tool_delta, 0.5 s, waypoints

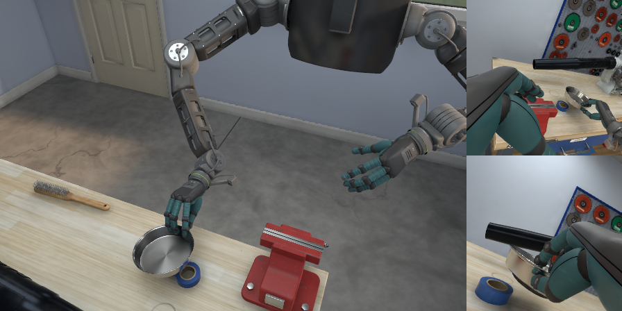R -130 740 577, -21 64 -74, -35 -76 -55, 0, tips 22 42 122, 29 56 125, 4 54 124, -13 57 122. L 281 558 629, -76 57 32, 42 5 90, 96, tips 15 12 123, 21 -106 124, 4 -106 125, -13 -107 122. Camera 813, 0 65 76, 100 0 0

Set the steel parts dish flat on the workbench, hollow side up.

R483510492501488487501t493523488i491483492m500496498r501494497 L500500500
